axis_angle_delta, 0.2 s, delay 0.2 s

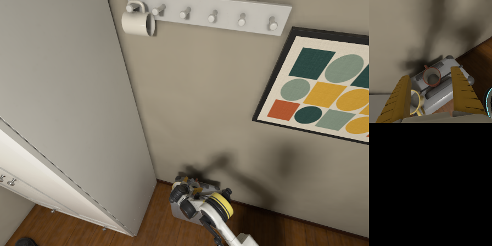R 668 -27 728, 25 -59 -76, -92 -39 0, 100. Camera 271 281 2002, 55 -32 -77, -49 -87 1

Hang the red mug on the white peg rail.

position: 0.0 0.1 -4.3
